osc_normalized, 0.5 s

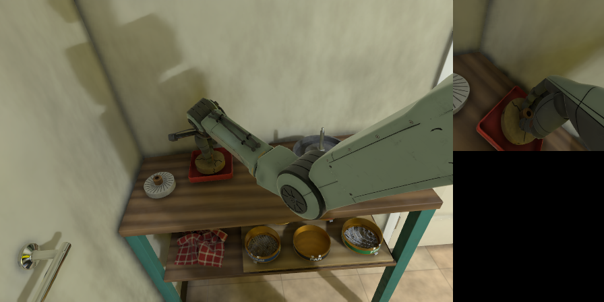R 760 -208 57, 0 0 -100, 72 -69 0, 20, tips 19 36 148, 31 74 150, 7 75 150, -13 52 68. Base. Camera 190 276 647, 55 -56 -62, -78 -61 -14

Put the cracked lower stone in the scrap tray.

[0.005, -0.001, -0.065, 0.000, 0.000, 0.000, 0.91, -0.008, -0.040, 0.017, 0.001, 0.018, 0.001, -0.002, 0.016, 0.007, 0.000, 0.000, 0.000, 0.000, 0.000, 0.000]
